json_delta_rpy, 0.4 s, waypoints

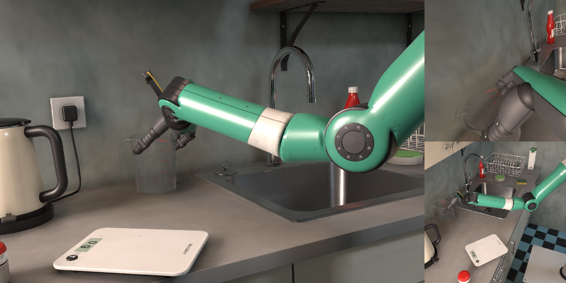R 859 303 1032, 70 36 -62, 45 -89 0, 110, tips 21 -8 153, 30 127 154, 6 117 155. Camera -212 644 1213, 90 -41 -16, -42 -90 -5

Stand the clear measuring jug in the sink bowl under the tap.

{"arm": {"position": {"x": -8.3, "y": -18.9, "z": 43.6}, "rotation": {"roll": 0.1, "pitch": 0.0, "yaw": 0.0}, "grip": 0.80, "thumb": {"thumb_x": 1.4, "thumb_y": 40.3, "thumb_z": 2.4}, "index": {"index_x": -1.2, "index_y": -23.9, "index_z": 4.8}, "middle": {"middle_x": -0.2, "middle_y": -15.1, "middle_z": -1.3}}}
